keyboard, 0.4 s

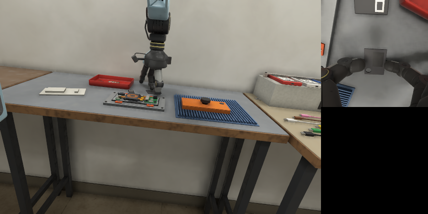R -6 250 801, 1 100 0, -29 0 96, 36, tips 0 -30 159, 30 125 157, 0 29 160, -30 125 157. Camera 254, 4 37 93, 100 -10 0

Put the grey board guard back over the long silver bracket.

> a1 r6 s1 q1 x15 thumb 0 1 0 index 0 -7 6 middle 0 -2 -1 ring 0 -6 6
